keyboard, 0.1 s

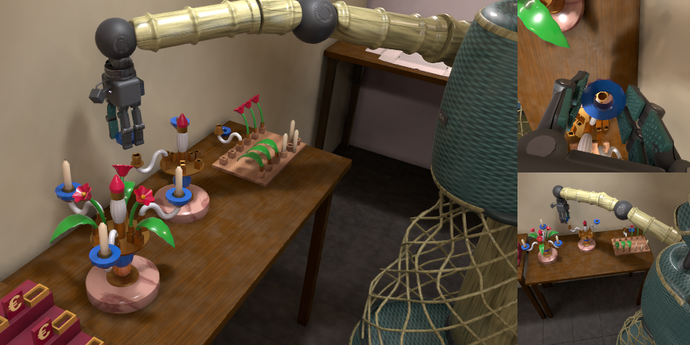R -261 623 1126, 4 100 1, -65 1 76, 50. Base. Camera 885, 4 53 85, 100 -8 0

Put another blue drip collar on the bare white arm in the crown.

> f1 w1 x10
